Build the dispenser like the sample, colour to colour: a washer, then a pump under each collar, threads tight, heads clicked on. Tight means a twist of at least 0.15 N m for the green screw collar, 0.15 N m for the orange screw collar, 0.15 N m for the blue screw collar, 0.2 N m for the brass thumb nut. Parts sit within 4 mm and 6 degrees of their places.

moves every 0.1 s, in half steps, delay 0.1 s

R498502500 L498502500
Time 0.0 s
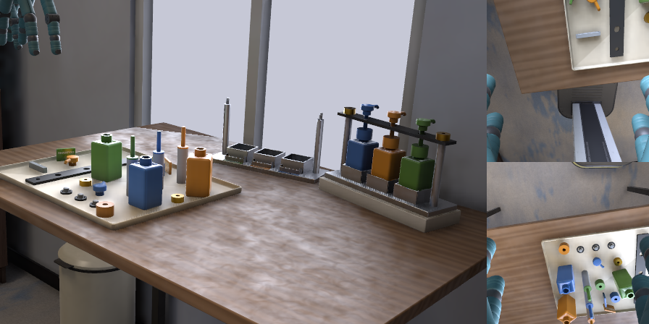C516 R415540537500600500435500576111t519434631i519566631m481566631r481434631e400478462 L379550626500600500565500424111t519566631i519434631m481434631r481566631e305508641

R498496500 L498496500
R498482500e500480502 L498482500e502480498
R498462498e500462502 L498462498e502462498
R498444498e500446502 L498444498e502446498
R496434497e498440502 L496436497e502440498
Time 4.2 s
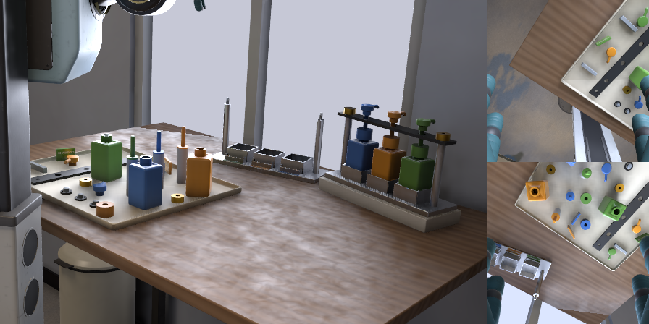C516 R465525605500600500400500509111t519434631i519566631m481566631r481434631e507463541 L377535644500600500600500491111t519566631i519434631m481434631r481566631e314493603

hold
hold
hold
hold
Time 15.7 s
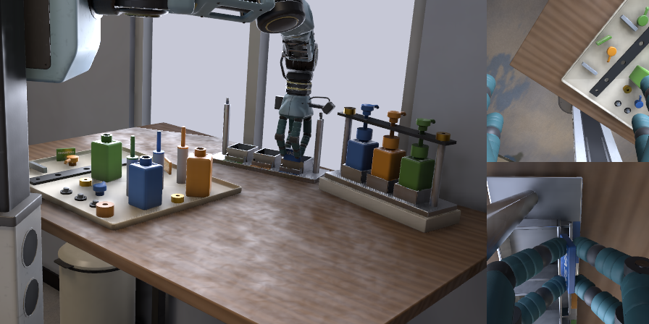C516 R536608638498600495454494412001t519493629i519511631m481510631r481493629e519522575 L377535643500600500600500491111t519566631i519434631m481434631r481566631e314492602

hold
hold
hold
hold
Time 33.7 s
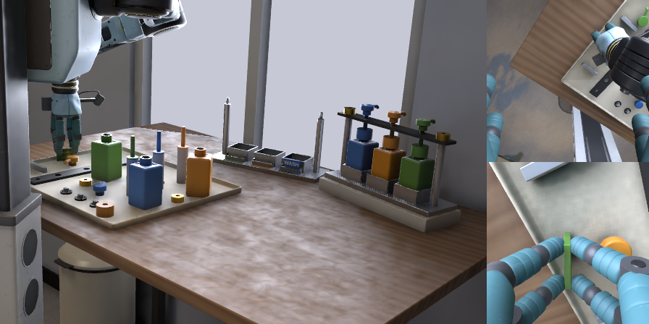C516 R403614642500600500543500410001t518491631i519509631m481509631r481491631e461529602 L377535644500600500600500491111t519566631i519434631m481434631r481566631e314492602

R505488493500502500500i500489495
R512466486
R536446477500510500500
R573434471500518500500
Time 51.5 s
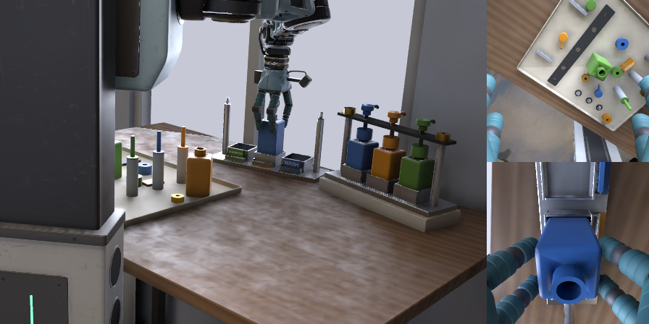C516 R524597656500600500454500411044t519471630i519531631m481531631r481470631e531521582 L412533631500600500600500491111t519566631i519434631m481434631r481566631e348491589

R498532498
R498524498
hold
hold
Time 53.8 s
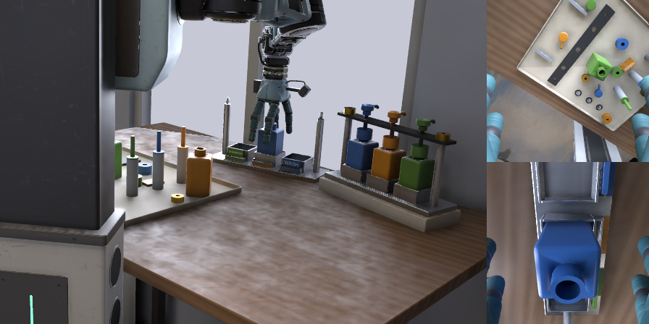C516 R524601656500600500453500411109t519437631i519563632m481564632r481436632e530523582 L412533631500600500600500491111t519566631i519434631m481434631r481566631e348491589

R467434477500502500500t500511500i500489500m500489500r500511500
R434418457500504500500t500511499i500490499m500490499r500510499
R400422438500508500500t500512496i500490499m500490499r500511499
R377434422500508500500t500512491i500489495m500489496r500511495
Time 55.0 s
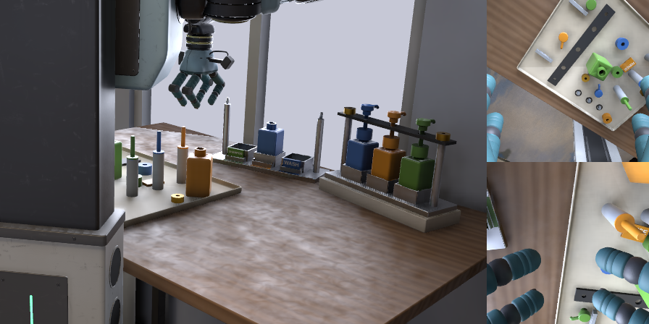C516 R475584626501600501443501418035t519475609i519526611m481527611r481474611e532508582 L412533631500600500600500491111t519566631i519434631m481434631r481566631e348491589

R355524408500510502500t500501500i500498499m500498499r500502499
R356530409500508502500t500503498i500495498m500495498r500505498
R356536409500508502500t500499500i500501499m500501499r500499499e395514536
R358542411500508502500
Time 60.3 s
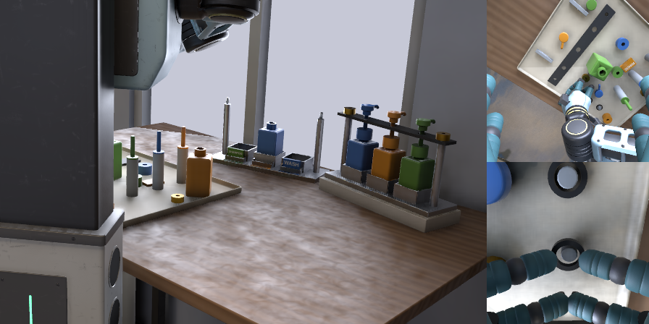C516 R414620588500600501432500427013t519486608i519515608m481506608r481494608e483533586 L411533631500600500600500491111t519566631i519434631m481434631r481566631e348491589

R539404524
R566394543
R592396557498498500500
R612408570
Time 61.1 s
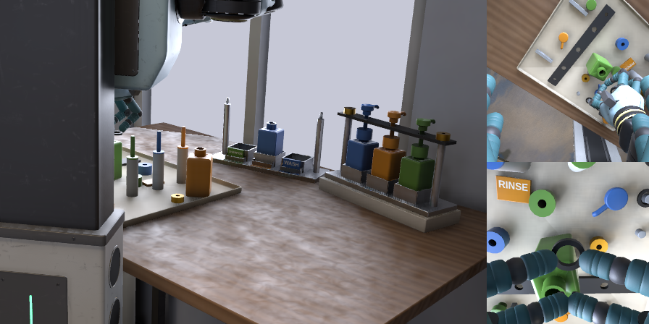C516 R442593607500600500434500425013t519486609i519515608m481506608r481494608e513516589 L412533631500600500600500491111t519566631i519434631m481434631r481566631e348491589

R640464589
R642470589500496498500
R642474589
R644480591500496498500
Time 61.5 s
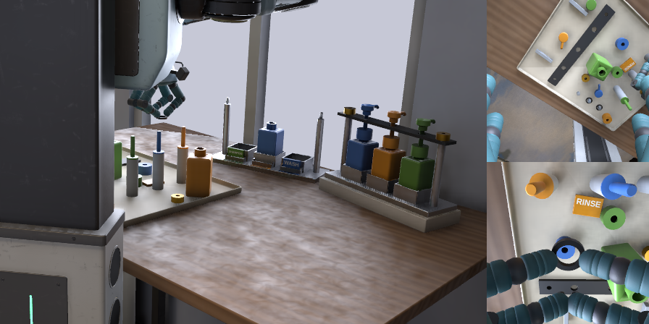C516 R464587621500600500435500424013t519486609i519515608m481506608r481494608e528513584 L412533631500600500600500491111t519566631i519434631m481434631r481566631e348491589

R644484591e549490471
R644488591e533494481
R642492591500498498500
R642496591500496498500
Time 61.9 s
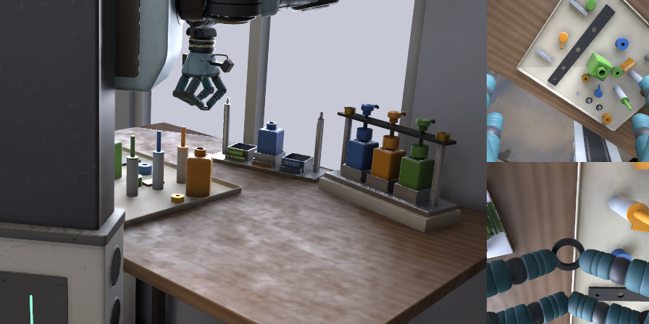C516 R487585636500600499436499423013t519486609i519515608m481506608r481494608e535512580 L412533631500600500600500491111t519566631i519434631m481434631r481566631e348491589

R642500591
R642504591502496498500
R636510586
R616518573502498498500
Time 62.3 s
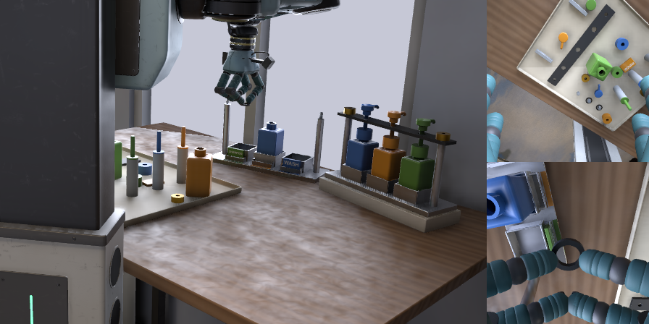C516 R509585651500600499438499422013t519486609i519515608m481506608r481494608e534515581 L412533631500600500600500491111t519566631i519434631m481434631r481566631e348491589

R589522554502498498500
R554518533
hold
hold
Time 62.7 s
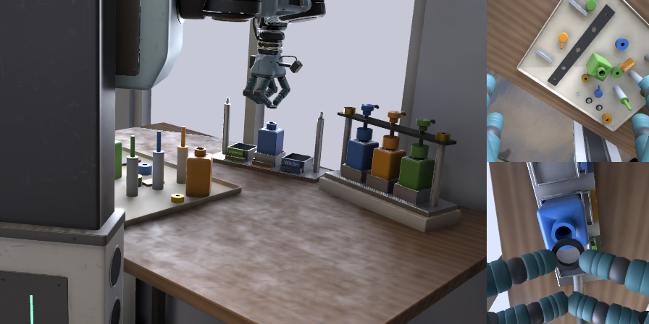C516 R521588659500600499439499421013t519486608i519515608m481506608r481494608e528518584 L412533631500600500600500491111t519566631i519434631m481434631r481566631e348491589

hold
R498502498
hold
hold
R498516498498500498500
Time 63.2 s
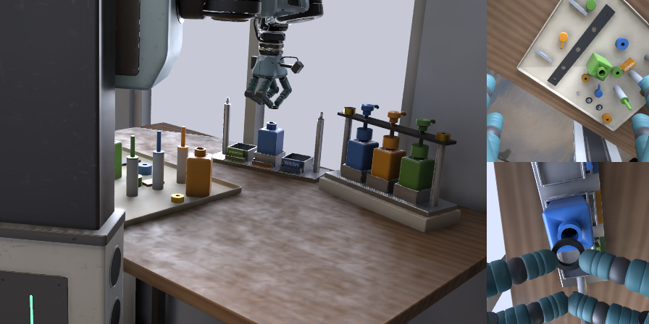C516 R521588659500600500439500421013t519486608i519515608m481506608r481494608e528518584 L412533631500600500600500491111t519566631i519434631m481434631r481566631e348491589

R497532495497500495500
R497544495
R499546496499500496500
R498538498
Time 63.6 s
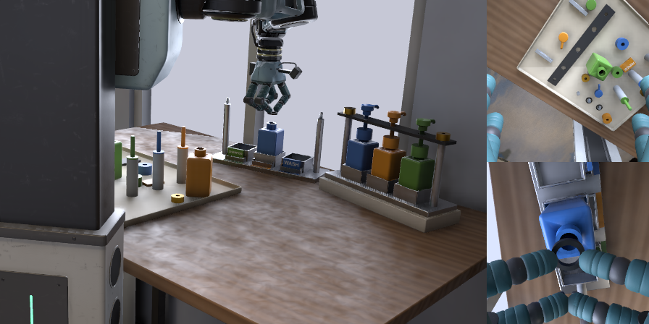C516 R521593659502600498439500421013t519486608i519515608m481506608r481494608e525521585 L412533631500600500600500491111t519566631i519434631m481434631r481566631e348491589

R501530496
R499518496
hold
hold
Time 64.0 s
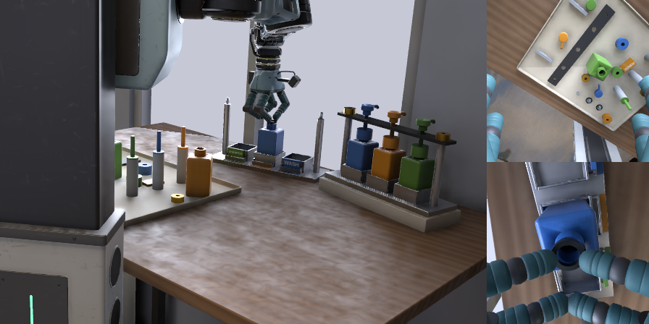C516 R521597659503600498439500421013t519486608i519515608m481506608r481494608e523523585 L412533631500600500600500491111t519566631i519434631m481434631r481566631e348491589

hold
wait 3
R499500494
hold
hold
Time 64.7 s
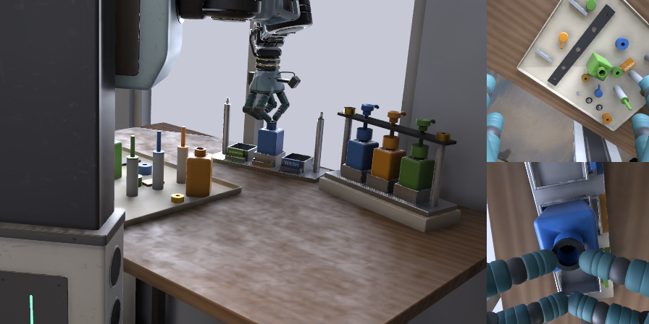C516 R520597659503600498439501421013t519486608i519515608m481506608r481494608e524523585 L412533631500600500600500491111t519566631i519434631m481434631r481566631e348491589

hold
hold
Rt500501499i500498499m500499499r500501499
Rt500500499i500500499m500501500r500501500
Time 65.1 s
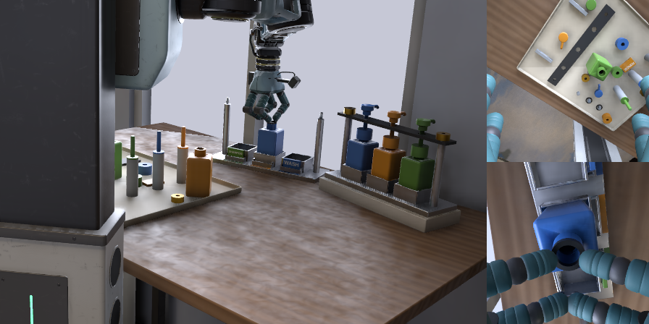C516 R520597659503600498439501421013t519486608i519515608m481506608r481494608e524523585 L412533631500600500600500491111t519566631i519434631m481434631r481566631e348491589

Rt500498500i500502500m500502500r500498500
R499500496t500495500i500505500m500504500r500496500
Rt500490501i500510502m500515500r500484500
Rt500492501i500507501m500515501r500484501
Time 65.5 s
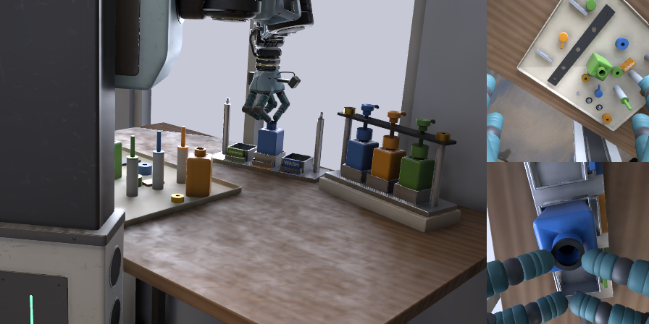C516 R520597659503600498439500421023t519480609i519520608m481512608r481489608e524523585 L412533631500600500600500491111t519566631i519434631m481434631r481566631e348491589

Rm500512501
hold
Ri500501500m500503500r500497500
hold
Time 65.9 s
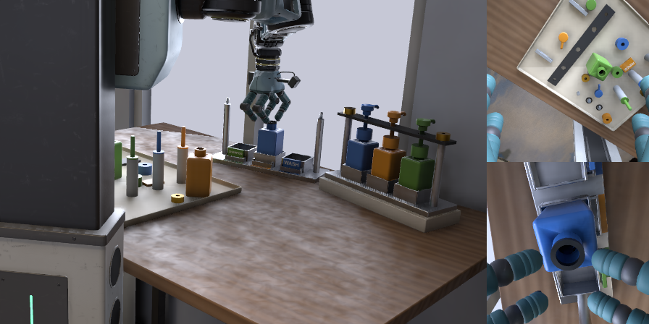C516 R520597659503600498439501421032t519476609i519524609m481524609r481476609e524523585 L412533631500600500600500491111t519566631i519434631m481434631r481566631e348491589

R495490493
R486472486
R465458468
R437454439
R408460413502500502500
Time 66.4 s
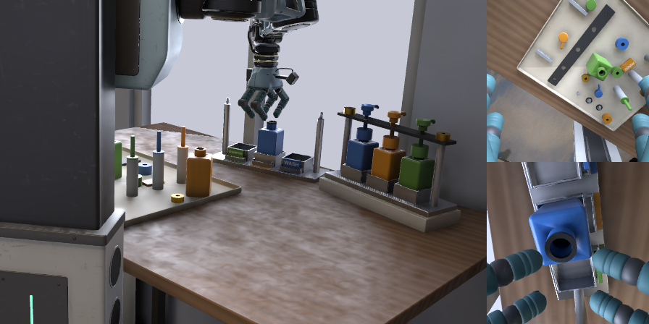C516 R517593656503600499439501421032t519476609i519524609m481524609r481476609e530519583 L412533631500600500600500491111t519566631i519434631m481434631r481566631e348491589

R393466396
R384474389499498504500e543464472 Le506500503
R380478388
R380484388
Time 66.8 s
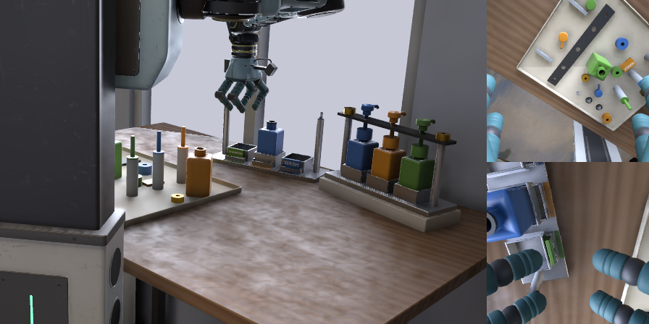C516 R501587641503600500439502421032t519476609i519524609m481524609r481476609e539513577 L412533630500600500600500491111t519566631i519434631m481434631r481566631e348491589

R380486388
R380490386499500504500
R378492386499498504500
R380496386
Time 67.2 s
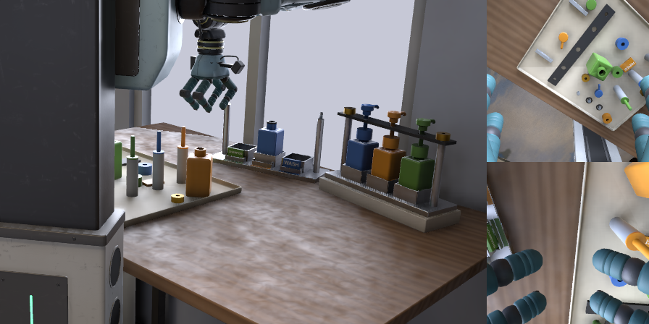C516 R482585624502600500439501421032t519476609i519524609m481524609r481476609e539510577 L412533631500600500600500491111t519566631i519434631m481434631r481566631e348491589

R380500388
R392506400
R412514417
R440516442500500502500e464500521
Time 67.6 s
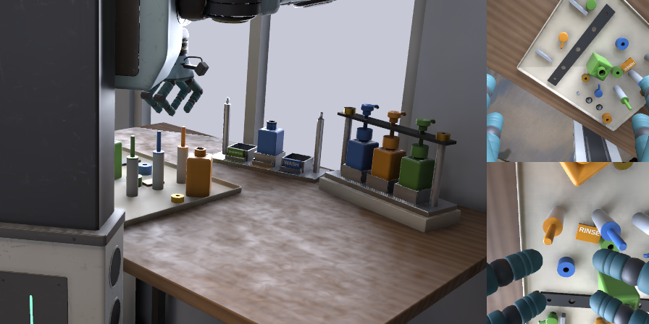C516 R464585607501600500440501420032t519476609i519524609m481524609r481476609e532511582 L412533631500600500600500491111t519566631i519434631m481434631r481566631e348491589

R467514466
hold
hold
hold
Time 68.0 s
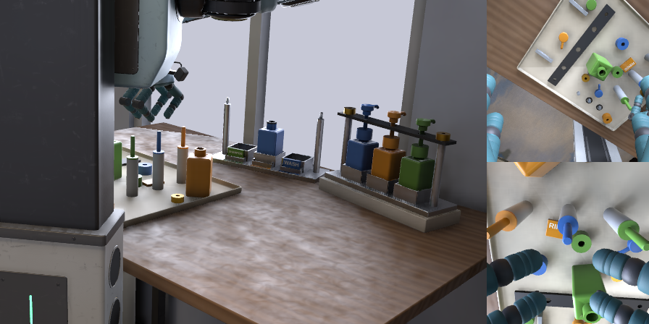C516 R459587602501600500440501420032t519476609i519524609m481524609r481476609e529510583 L412533631500600500600500491111t519566631i519434631m481434631r481566631e348490589

hold
hold
hold
R500502500
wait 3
R502518500t500505500i500495500m500495500r500505500
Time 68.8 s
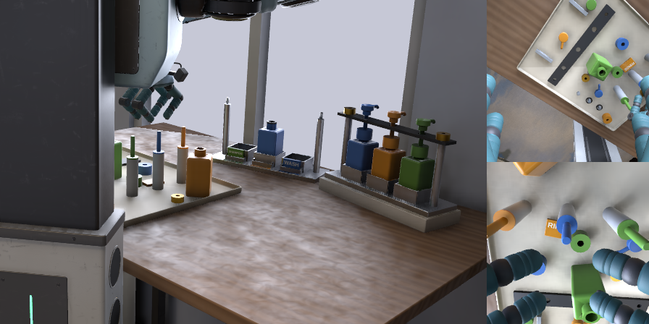C516 R458587602500600500440500420032t519476609i519524609m481524609r481476609e529511583 L412533631500600500600500491111t519566631i519434631m481434631r481566631e348490589

R502536500
R502548500t500501500i500499500m500499500r500501500
R502550500t500502498i500496498m500496498r500504498
R500542500t500501500i500499500m500499500r500501500
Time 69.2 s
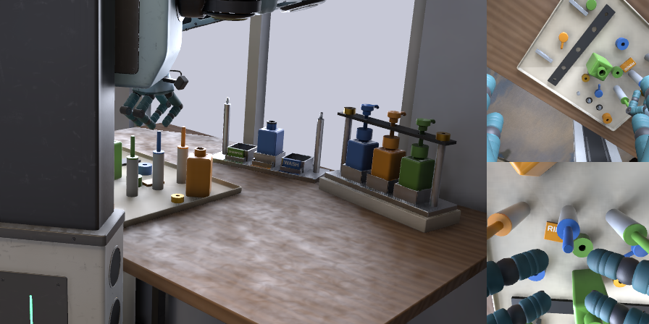C516 R459593603501600500440500420025t519479609i519521609m481521609r481479609e528514584 L412533631500600500600500491111t519566631i519434631m481434631r481566631e348490589

R500534498t500503499i500497499m500497499r500503499
R501522496t500503499i500497498m500497498r500503498
Rt500500501i500500501m500500501r500500501
Rt500499501i500501501
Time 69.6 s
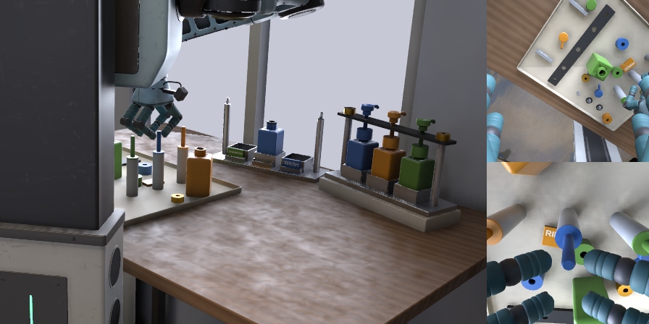C516 R459597602501600500440500420019t519482608i519518608m481518608r481482607e528516584 L412533631500600500600500491111t519566631i519434631m481434631r481566631e348490589

hold
hold
Rt500505500i500495500m500495500r500505500
hold
Rt500505500m500495500r500505500
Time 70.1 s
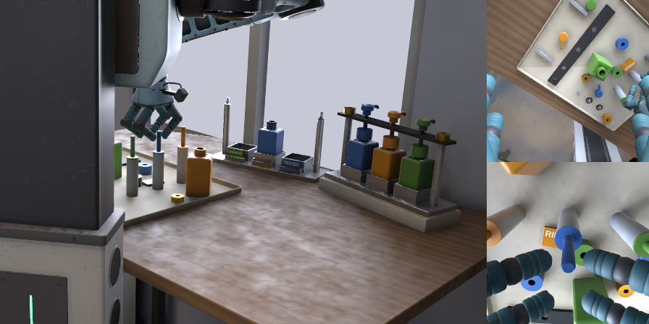C516 R459597602500600500440500420015t519485609i519516609m481516609r481484609e528516584 L412533631500600500600500491111t519566631i519434631m481434631r481566631e348490589

Rt500505500i500495500m500495500r500505500
Rt500505500i500495500m500495500r500505500
Rt500505500m500495500r500505500
Rt500499500i500501500m500495500r500505500
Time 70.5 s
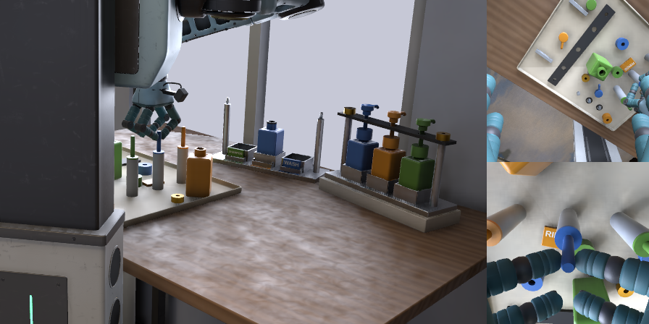C516 R459597602500600500440500420005t519490609i519512609m481510609r481490609e528516584 L412533631500600500600500491111t519566631i519434631m481434631r481566631e348490589

Rt500499500i500501500m500495500r500505500
Rm500495500r500505500
Rt500503498i500496498m500499498r500501498
Rt500505497i500493496m500496496r500504496
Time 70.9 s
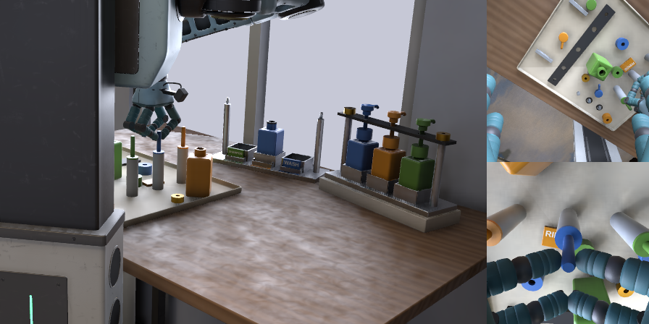C516 R459597602501600500440500420007t519489609i519512609m481507610r481493609e528516584 L412533631500600500600500491111t519566631i519434631m481434631r481566631e348490589

Rt500507496i500491494m500494494r500506494
R500490498i500492495
R500468498
R500444498
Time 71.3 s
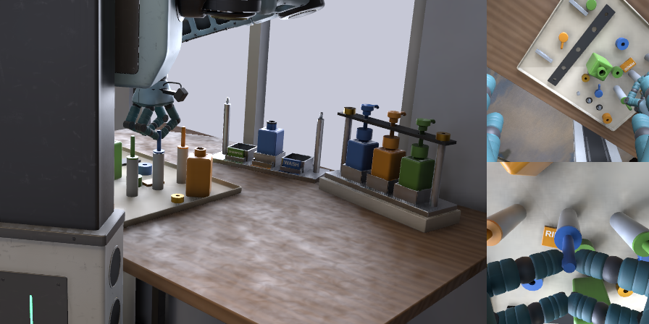C516 R459596602501600500440500420003t519491608i519511608m481506607r481494607e528515584 L412533631500600500600500491111t519566631i519434631m481434631r481566631e348490589

R500426498
R500418498
R500416498
R507412505
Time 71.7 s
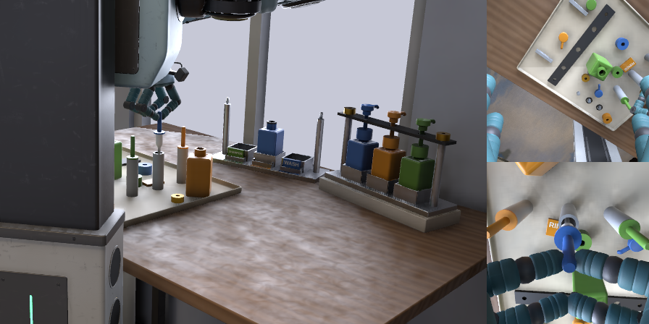C516 R459583602500600501440501420003t519491608i519511608m481506607r481494607e530509583 L412533631500600500600500491111t519566631i519434631m481434631r481566631e348490589

R520406517
R543408537
R569416562
R592430581
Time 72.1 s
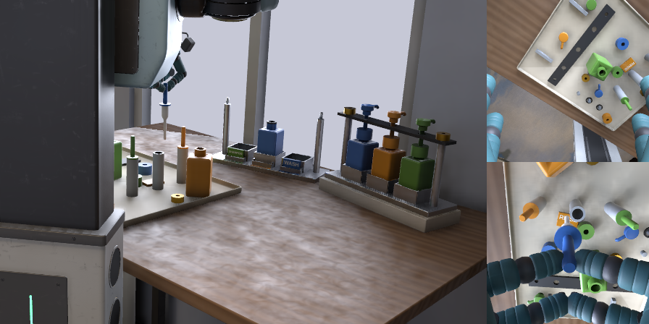C516 R464569607500600500440501420003t519491608i519511608m481506607r481494607e534504580 L412533631500600500600500491111t519566631i519434631m481434631r481566631e348490589

R609446594
R616460601
R619472604500502500500
R621482606
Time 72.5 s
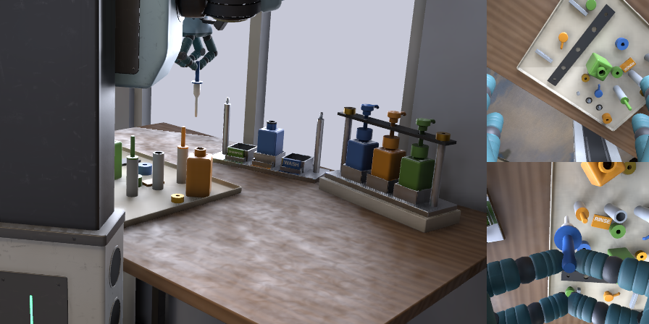C516 R481561623500600500440500420003t519491608i519511608m481506607r481494607e541503575 L412533631500600500600500491111t519566631i519434631m481434631r481566631e348490589

R621490606
R621498606
R621504606
R621512606
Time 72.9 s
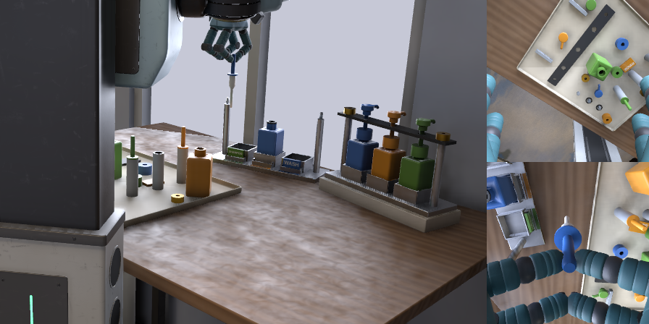C516 R500559640499600499439499421003t519491608i519511608m481506607r481494607e541504575 L412533631500600500600500491111t519566631i519434631m481434631r481566631e348490589

R617522605
R603536591
R580544569503502496500
R552544543
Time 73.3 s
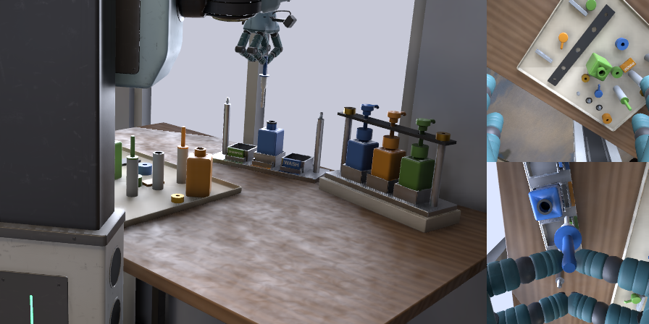C516 R518564657499600499439498421003t519491608i519511608m481506607r481494607e533507581 L412533631500600500600500491111t519566631i519434631m481434631r481566631e348490589

hold
hold
hold
hold
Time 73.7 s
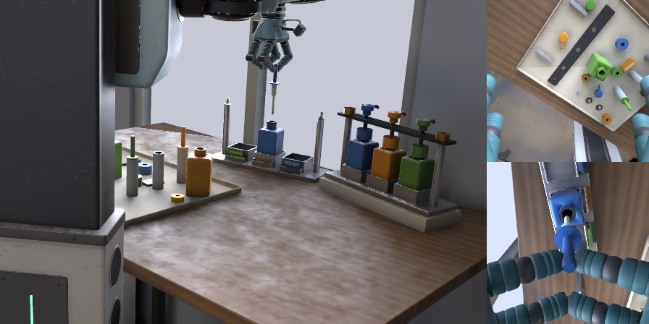C516 R520567659500600500439500421003t519491608i519511608m481506607r481494607e530509583 L412533631500600500600500491111t519566631i519434631m481434631r481566631e348490589

hold
hold
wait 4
R498522498498500502500
R496542497496500501500
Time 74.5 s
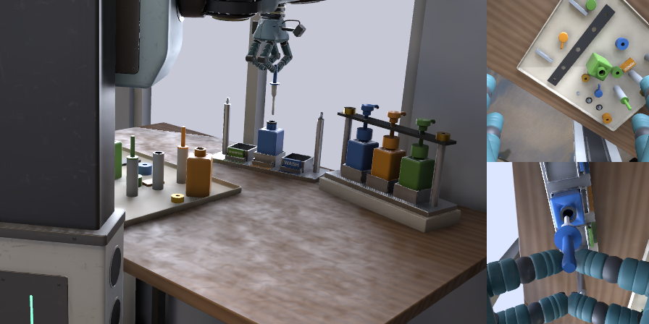C516 R520567659500600500439500421003t519491608i519511608m481506607r481494607e530510583 L412533631500600500600500491111t519566631i519434631m481434631r481566631e348490589

R496562497t500504498i500492494
R496568497
R499566496
R501558496500500500500
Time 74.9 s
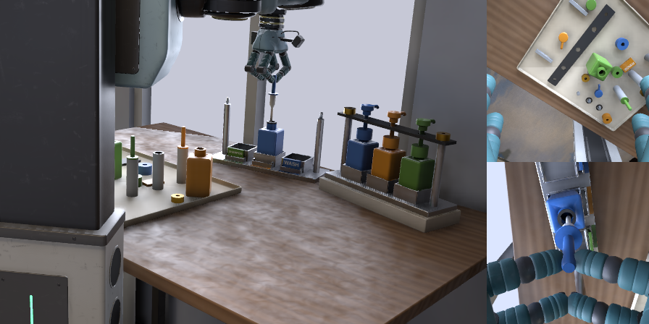C516 R520577659499600498439498421003t519491609i519511608m481506607r481494607e528514584 L412533631500600500600500491111t519566631i519434631m481434631r481566631e348490589

R501548496
R499540496
R499536496
R499534496
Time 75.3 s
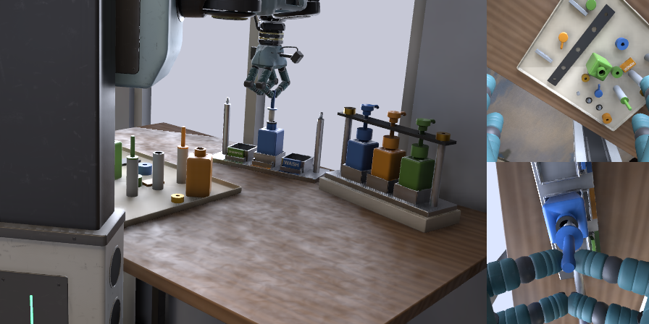C516 R520584659499600497439498421003t519491609i519511608m481506607r481494607e527518584 L412533631500600500600500491111t519566631i519434631m481434631r481566631e348490589

R499534496
R500530498
R499522496
hold
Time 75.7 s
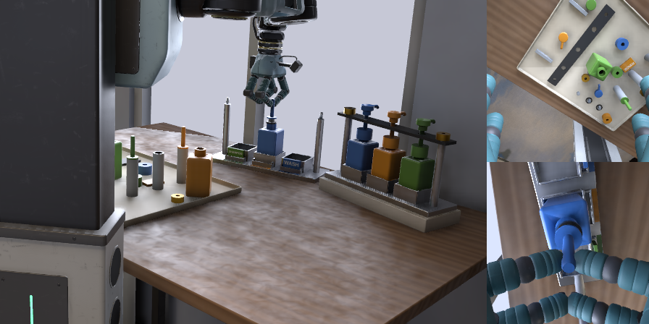C516 R520589659499600497439498421003t519491609i519511608m481506607r481494607e525520585 L412533631500600500600500491111t519566631i519434631m481434631r481566631e348490589

hold
R501502496
hold
hold
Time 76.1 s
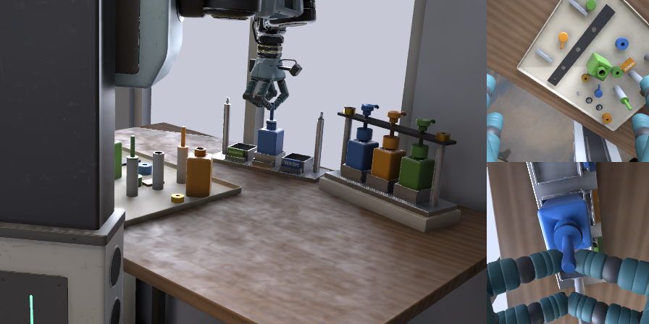C516 R520590659500600498439498421003t519491609i519511608m481506607r481494607e525520585 L412533631500600500600500491111t519566631i519434631m481434631r481566631e348490589

hold
Rt500503501i500494499m500497500r500503500
Rt500493512i500505513m500508514r500492514
Rt500472523i500529524m500533525r500467525
Rt500450520i500546522m500552522r500448522
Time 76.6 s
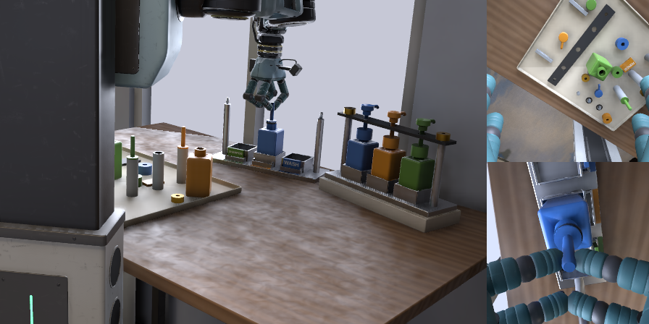C516 R520589659500600498439498421009t519487617i519513615m481509615r481491615e525521585 L412533630500600500600500491111t519566631i519434631m481434631r481566631e348490589

Rt500453510i500545512m500550511r500450511
Rt500470500m500532501r500468501
Ri500516498m500516498r500484498
Ri500509498m500508498r500492498
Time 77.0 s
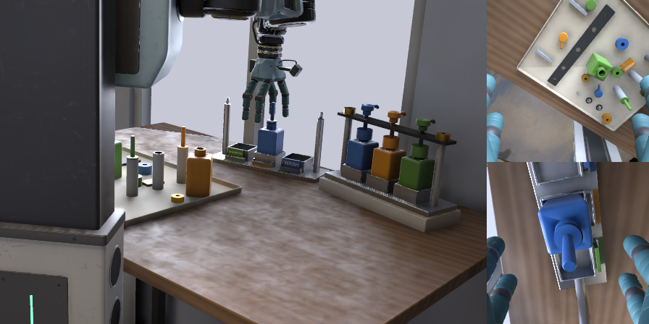C516 R520590659499600498439498421106t519436632i519559633m481560633r481440633e525521585 L412533631500600500600500491111t519566631i519434631m481434631r481566631e348490589

hold
R489494492500494500500t500511499i500491498m500490499r500510499
R468486483500482500500i500490499
R437484466502464500500t500510499i500490499m500489499r500511499
